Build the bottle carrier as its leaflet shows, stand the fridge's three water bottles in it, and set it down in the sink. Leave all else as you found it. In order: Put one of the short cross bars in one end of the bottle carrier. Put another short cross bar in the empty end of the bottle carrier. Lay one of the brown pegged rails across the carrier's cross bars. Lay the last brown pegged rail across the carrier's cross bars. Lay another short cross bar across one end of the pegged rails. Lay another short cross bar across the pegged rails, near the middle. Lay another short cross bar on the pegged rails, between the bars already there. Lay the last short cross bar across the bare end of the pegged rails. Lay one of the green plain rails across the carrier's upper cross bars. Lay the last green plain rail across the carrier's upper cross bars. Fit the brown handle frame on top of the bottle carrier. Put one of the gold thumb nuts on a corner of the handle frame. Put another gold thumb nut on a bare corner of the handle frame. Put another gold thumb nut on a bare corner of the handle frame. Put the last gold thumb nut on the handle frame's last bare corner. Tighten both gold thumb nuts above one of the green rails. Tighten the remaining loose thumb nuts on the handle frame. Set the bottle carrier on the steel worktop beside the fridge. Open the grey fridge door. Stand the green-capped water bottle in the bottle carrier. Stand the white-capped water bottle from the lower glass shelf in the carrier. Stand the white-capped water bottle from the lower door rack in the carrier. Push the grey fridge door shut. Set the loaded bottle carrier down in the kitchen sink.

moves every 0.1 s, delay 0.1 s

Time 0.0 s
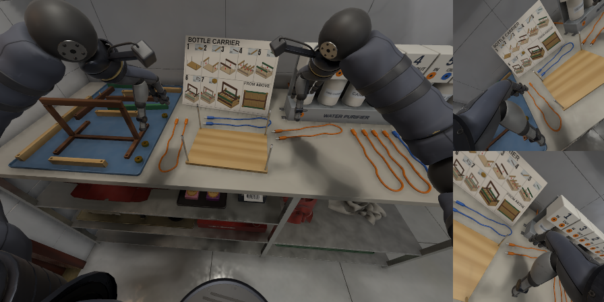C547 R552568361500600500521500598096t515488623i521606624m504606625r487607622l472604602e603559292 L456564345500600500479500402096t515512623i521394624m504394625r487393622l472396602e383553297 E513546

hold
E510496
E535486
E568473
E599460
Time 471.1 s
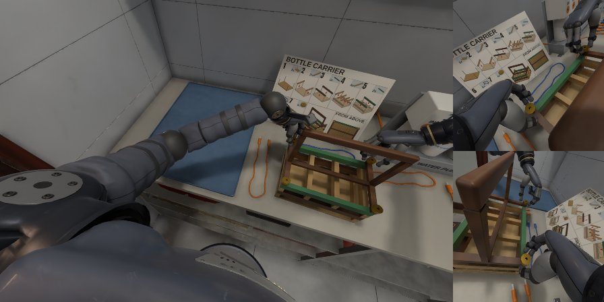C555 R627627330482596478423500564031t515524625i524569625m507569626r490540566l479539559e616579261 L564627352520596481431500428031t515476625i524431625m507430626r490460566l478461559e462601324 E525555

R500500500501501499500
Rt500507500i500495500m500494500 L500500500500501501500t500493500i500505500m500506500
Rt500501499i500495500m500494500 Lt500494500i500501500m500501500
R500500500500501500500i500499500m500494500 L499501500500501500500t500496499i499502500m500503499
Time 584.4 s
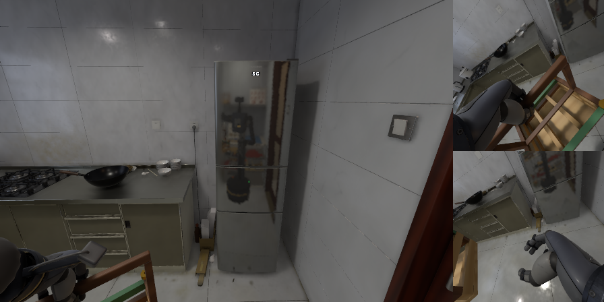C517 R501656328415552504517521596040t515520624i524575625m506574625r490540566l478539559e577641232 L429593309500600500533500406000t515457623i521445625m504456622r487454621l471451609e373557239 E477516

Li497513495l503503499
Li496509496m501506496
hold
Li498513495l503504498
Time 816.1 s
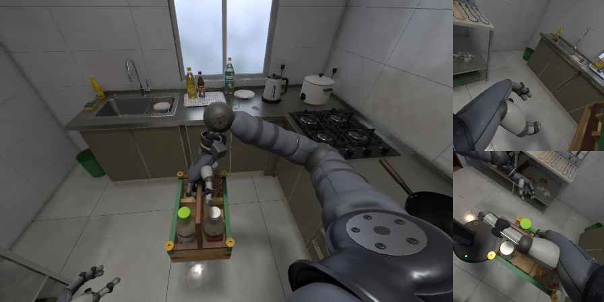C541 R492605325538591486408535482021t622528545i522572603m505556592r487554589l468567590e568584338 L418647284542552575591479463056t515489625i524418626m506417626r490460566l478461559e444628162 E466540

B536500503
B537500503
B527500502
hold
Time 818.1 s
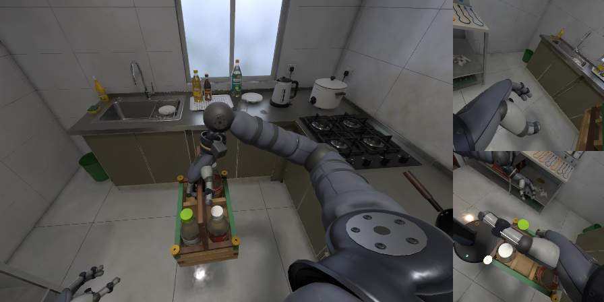C541 R492605325538591486408535482020t622528545i522572602m505555591r487554589l468567590e568584338 L418646284542552575591479463056t515489625i524418626m506417626r490460566l478461559e443628162 E466540

B509500501
B510500501
B510500501
B510500501
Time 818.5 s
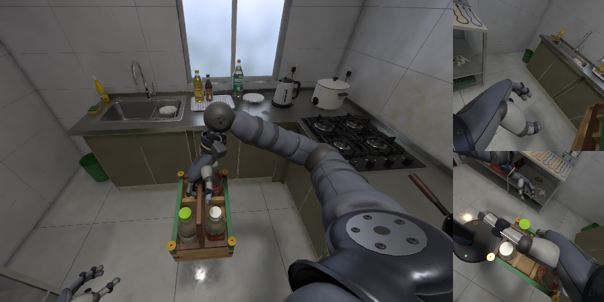C541 R492605325538592486408535483021t622528545i522573603m505555592r487554589l468567590e568584338 L418647284542552575591479463056t515489625i524418626m506417626r490460566l478461559e444628162 E466540

B510500501
B511500500
B511500500
B511500500
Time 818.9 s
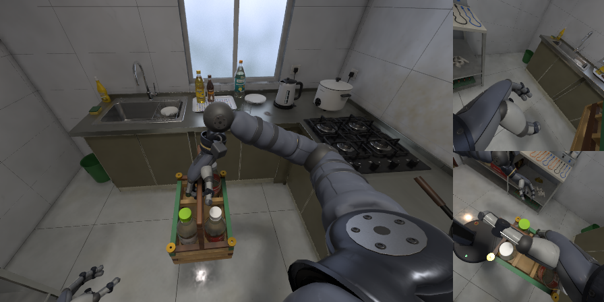C541 R492605325538591486408535482021t622528545i522573603m505556592r487554589l468567590e568584338 L418647284542552575591479463056t515489625i524418626m506417626r490460566l478461559e444628162 E466540

B511500501
B512500501
B512500501
B511500501
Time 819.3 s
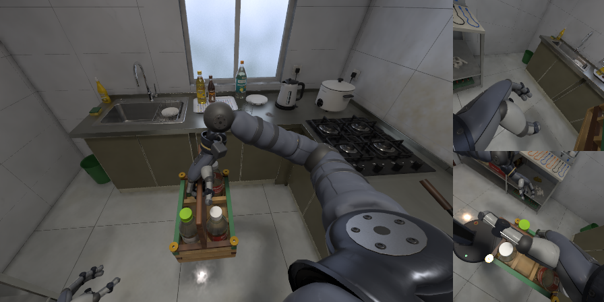C541 R492605325538591486408535483021t622528545i522573603m505555592r487554589l468567590e568584338 L418646284542552575591479463056t515489625i524418626m506417626r490460566l478461559e444628162 E466540

B511500501
B511500501
B511500501
B511500501
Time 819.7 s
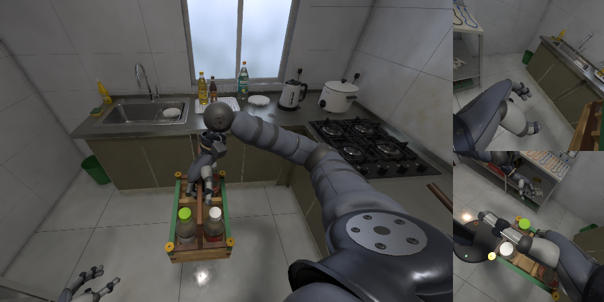C541 R492605325538592486408535482021t622528545i522573603m505556592r487554589l468567590e568584338 L418647284542552575591479463056t515489625i524418626m506417626r490460566l478461559e444628162 E466540

B511500501
B510500501
B510500501
B510500500
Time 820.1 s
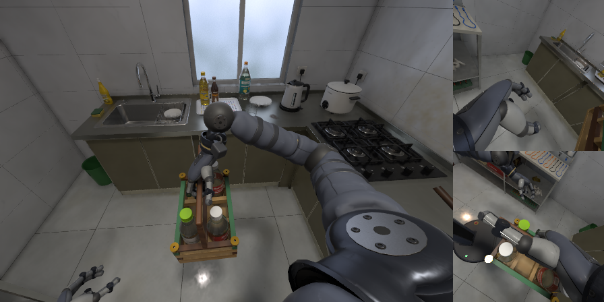C541 R492605325538591486408536483021t622528545i522572603m505555592r487554589l468567590e568584338 L418647284542552575591479463056t515489625i524418626m506417626r490460566l478461559e444628162 E466540

B510500500
B509500500
B508500501
B508500501
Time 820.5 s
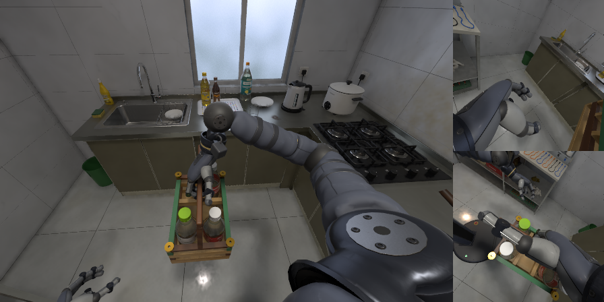C541 R492605325538592486408535482021t622528545i522573603m505556592r487554589l468567590e568584338 L418647284542552575591479463056t515489625i524418626m506417626r490460566l478461559e444628162 E466540

B508500501
B508500500
B507500500
B506500500
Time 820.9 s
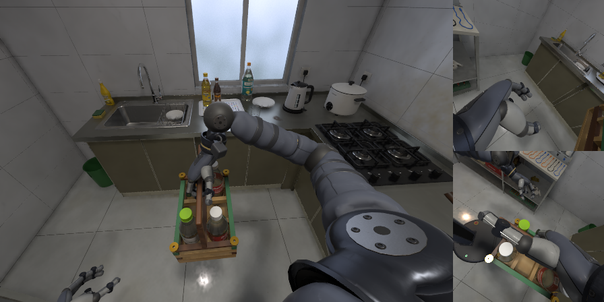C541 R492605325538591486408535483021t622528545i522573603m505555592r487554589l468567590e568584338 L418646284542552575591479463056t515489625i524418626m506417626r490460566l478461559e444628162 E466540

B505500501
B505500501
B505500500
B504500500
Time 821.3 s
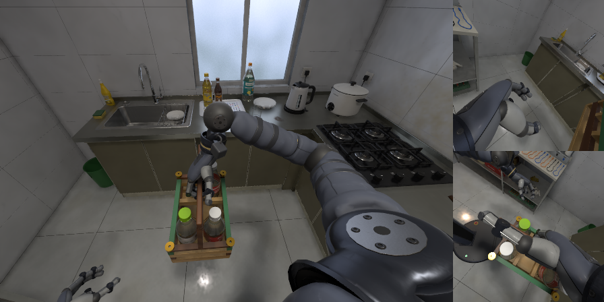C541 R492605325538592486408535483021t622528545i522573603m505556592r487554589l468567590e568584338 L418647284542552575591479463056t515489625i524418626m506417626r490460566l478461559e444628162 E466540

B503500500
B503500500
hold
hold
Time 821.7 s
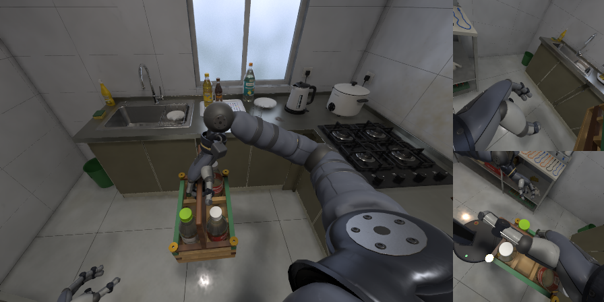C541 R492605325538591486408535483021t622528545i522573603m505555592r487554589l468567590e568584338 L418646284542552575591479463056t515489625i524418626m506417626r490460566l478461559e444628162 E466540

hold
B505500501
B517500501
B531500502
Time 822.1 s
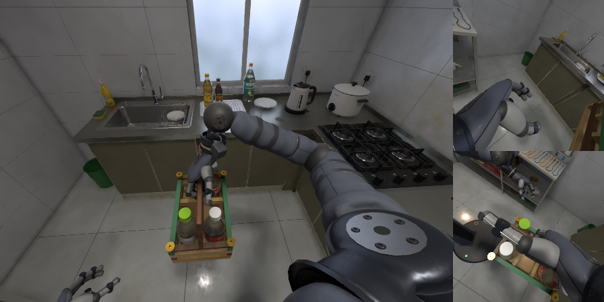C541 R492605325538592486408535483021t622528545i522573603m505555592r487554589l468567590e568584338 L418646284542552575591479463056t515489625i524418626m506417626r490460566l478461559e444628162 E466540

B537500503
B533500503
B518500502
hold
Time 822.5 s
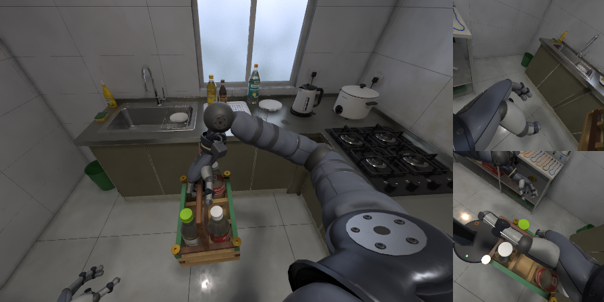C541 R493605325538591485408536482020t622528545i522571602m505555591r487554589l468567590e569584336 L418647284542552574591479463056t515489625i524418626m506417626r490460566l478461559e445628160 E466540

B500500500
hold
B501500499
B502500500
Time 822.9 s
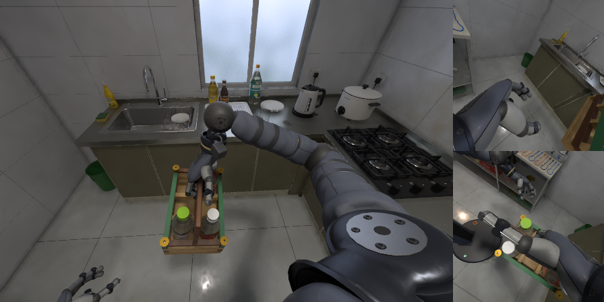C541 R492605325537592487408535483023t622528545i522575605m505557593r487554588l468566590e568584339 L418646284542551575591479463056t515489625i524418626m506417626r490460566l478461559e444628163 E466540

B504500500
B505500500
B505500500
B505500501
